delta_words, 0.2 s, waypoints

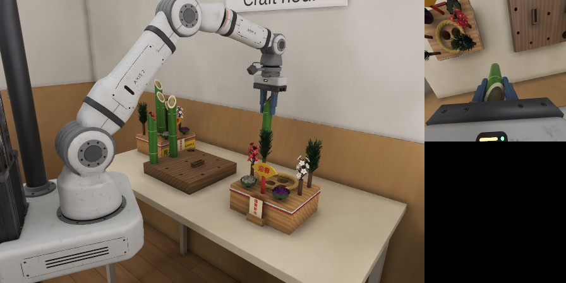R 201 234 1072, -1 100 0, -64 -1 77, 32. Base. Camera 507, 0 31 95, 100 -1 0

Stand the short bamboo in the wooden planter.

R right 28 down 1 near 51 ccw 14 close 32 B500500500
